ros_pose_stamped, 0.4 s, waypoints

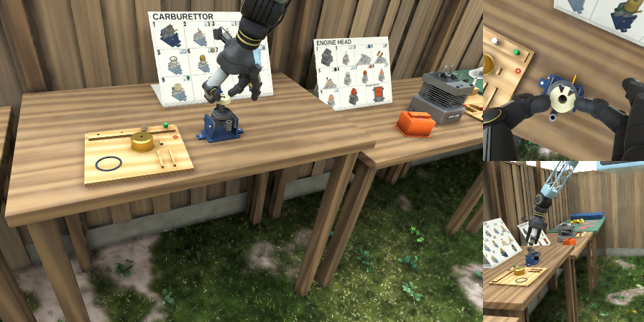R 767 -400 123, 32 18 -93, 46 -89 -1, 34, tips 0 -31 158, 30 100 173, 0 26 160, -30 100 173. Camera -36 -156 503, 76 -30 -58, -31 -95 9
pose: {position: {x: 0.7668, y: -0.4002, z: 0.1233}, orientation: {x: -0.955, y: -0.232, z: -0.180, w: 0.049}}
gripper: {position: 0.0338}
thumb: {thumb_x: 0.0000, thumb_y: -0.0311, thumb_z: 0.1581}
index: {index_x: 0.0303, index_y: 0.1004, index_z: 0.1734}
middle: {middle_x: 0.0000, middle_y: 0.0260, middle_z: 0.1605}
ring: {ring_x: -0.0303, ring_y: 0.1005, ring_z: 0.1735}

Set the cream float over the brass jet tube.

pose: {position: {x: 0.7670, y: -0.4000, z: 0.1072}, orientation: {x: -0.955, y: -0.232, z: -0.180, w: 0.048}}
gripper: {position: 0.0189}
thumb: {thumb_x: 0.0000, thumb_y: -0.0277, thumb_z: 0.1568}
index: {index_x: 0.0303, index_y: 0.1004, index_z: 0.1733}
middle: {middle_x: 0.0000, middle_y: 0.0202, middle_z: 0.1584}
ring: {ring_x: -0.0303, ring_y: 0.1011, ring_z: 0.1731}
